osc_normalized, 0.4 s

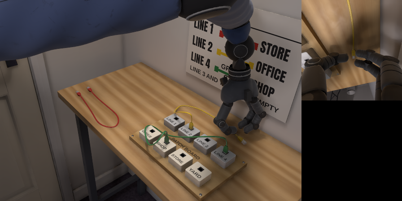R 531 -929 33, -12 -15 -98, 50 -86 7, 16, tips 0 -20 159, 15 18 160, -15 18 160. Base. Camera -202 -790 605, 82 15 -55, 19 -98 1

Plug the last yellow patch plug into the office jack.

[-0.026, -0.049, -0.058, 0.001, 0.001, -0.044, 0.79, 0.000, 0.000, 0.000, 0.000, 0.000, 0.000, 0.000, 0.000, 0.000, 0.000, 0.000, 0.000]
